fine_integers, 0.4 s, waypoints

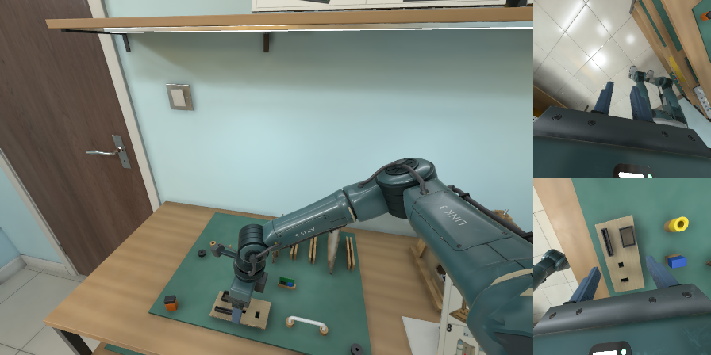R 453 -122 64, 10 13 -99, 80 -60 0, 81. L 308 350 376, 0 0 -100, 0 -100 0, 31. Base. Head -24 30. Camera 112 -37 620, 79 -35 -50, -41 -91 0
45344,-12229,6395,-27369,-13596,-2275,8051,30791,35018,37644,-31369,-10,-15,3064,0,0,0,-4186,5240

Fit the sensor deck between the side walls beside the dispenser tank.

45315,-12318,5404,-27373,-13588,-2276,7651,30783,35014,37615,-31370,-11,-13,3065,-7,-12,0,-4168,5267
